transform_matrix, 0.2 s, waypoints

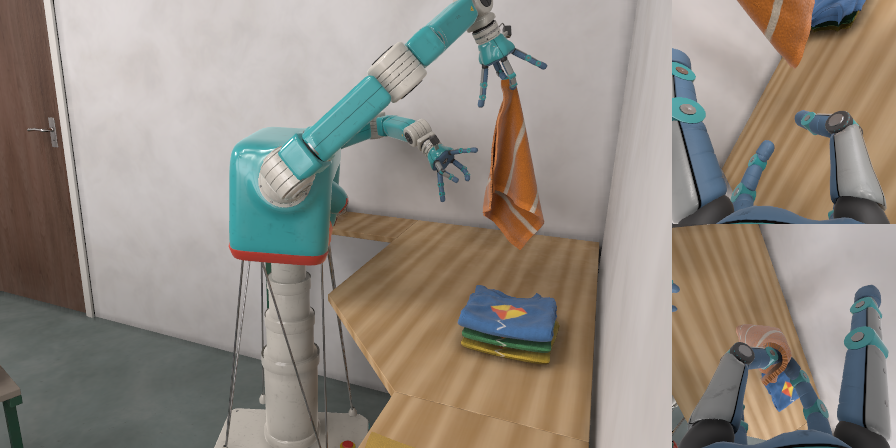R 560 -75 513, 51 12 -85, 13 -99 -6, 0, tips 0 -8 120, 85 0 118, 0 5 119, -82 0 119. L 489 146 244, 56 -63 -54, -74 -68 2, 34, tips 0 24 123, 96 0 108, 0 -24 123, -96 0 108. Base. Camera 240 -1456 564, -7 96 -28, 100 7 0
right matrix: 0.850 0.134 0.510 0.560 0.083 -0.989 0.123 -0.075 0.521 -0.062 -0.851 0.513; gripper: 0.000; thumb: 0.000 -0.008 0.120; index: 0.085 0.000 0.118; middle: 0.000 0.005 0.119; ring: -0.082 0.000 0.119
left matrix: 0.379 -0.737 0.560 0.489 -0.383 -0.676 -0.630 0.146 0.842 0.024 -0.538 0.244; gripper: 0.034; thumb: 0.000 0.024 0.123; index: 0.096 0.000 0.108; middle: 0.000 -0.024 0.123; ring: -0.096 0.000 0.108
base: 0.000 0.000 0.000

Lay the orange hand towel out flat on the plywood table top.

right matrix: 0.853 0.011 0.521 0.564 -0.055 -0.992 0.111 -0.076 0.519 -0.124 -0.846 0.516; thumb: 0.000 0.009 0.106; middle: 0.000 -0.020 0.097; ring: -0.085 0.000 0.118
left matrix: 0.346 -0.738 0.580 0.491 -0.360 -0.675 -0.644 0.139 0.866 0.015 -0.499 0.234; gripper: 0.037; thumb: 0.000 0.025 0.123; middle: 0.000 -0.025 0.123
